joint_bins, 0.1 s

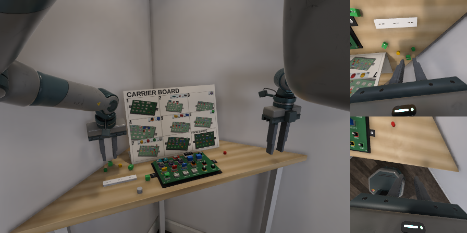R joints 35 53 -61 120 55 -90 59, 444 -286 98, 0 0 -100, 1 -100 0, 40. L joints 60 39 -89 81 -128 58 58, 704 294 49, 32 3 -95, -9 100 0, 29. Torso joints 866. Base. Camera -30 287 449, 89 -33 -32, -35 -94 0

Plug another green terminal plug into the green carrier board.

128 128 128 128 128 128 128 79 126 127 127 125 127 126 128 58 128 128 128 128
